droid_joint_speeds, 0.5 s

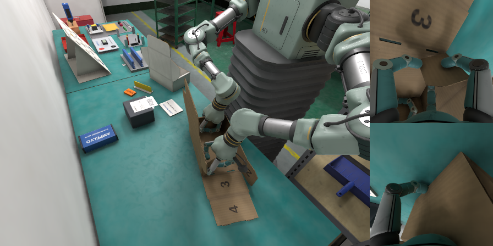R joints 67 -8 -109 91 -159 101 170, 385 119 4, 26 -5 -96, 5 100 -4, 6, tips 0 -15 133, 2 6 130, -9 6 131. L joints 81 62 -120 119 -151 60 106, 433 316 34, 31 -4 -95, 66 73 18, 42, tips 0 30 132, 25 -14 131, -24 -14 131. Torso joints 411. Base. Camera 648 645 655, -21 -66 -72, -96 27 3

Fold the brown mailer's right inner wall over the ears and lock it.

[0.00, 0.00, 0.00, 0.01, 0.00, 0.01, 0.01, 1.00, 0.000, 0.000, 0.000, 0.000, 0.000, 0.000, 0.000, 0.000, 0.000, 0.20, 0.09, 0.03, 0.16, 0.14, 0.18, -0.15, 0.68, 0.000, 0.000, 0.000, 0.000, 0.000, 0.000, 0.000, 0.000, 0.000, 0.001, 0.000, 0.000, 0.000]
